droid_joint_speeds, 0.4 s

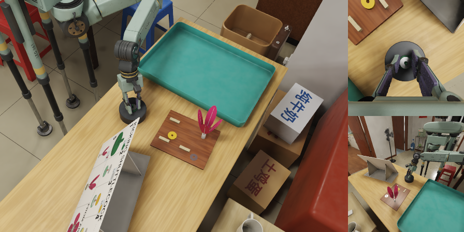R joints -63 103 85 140 89 68 -48, 588 -94 68, 23 -20 -95, -52 -85 5, 28. Torso joints 615. Base. Camera 1041 -661 1115, -24 50 -84, 84 53 8

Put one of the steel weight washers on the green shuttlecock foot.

[0.00, 0.00, 0.01, 0.00, 0.01, 0.00, 0.00, 0.67, 0.000, 0.000, 0.000, 0.000]
